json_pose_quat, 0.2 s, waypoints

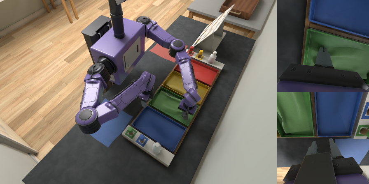R 322 -176 937, 0 0 -100, 8 -100 0, 44. L 553 -93 842, 0 0 -100, -100 2 0, 2. Base. Camera 555 -632 1800, -30 48 -83, 87 50 -3
{"right": {"position": [0.322, -0.176, 0.937], "rotation": [0.001, 0.999, 0.042, 0.001], "gripper": 0.044}, "left": {"position": [0.553, -0.093, 0.842], "rotation": [0.002, 0.701, -0.713, 0.000], "gripper": 0.002}, "base": [0.000, 0.000, 0.000]}

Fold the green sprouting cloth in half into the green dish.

{"left": {"position": [0.553, -0.093, 0.838], "gripper": 0.005}}
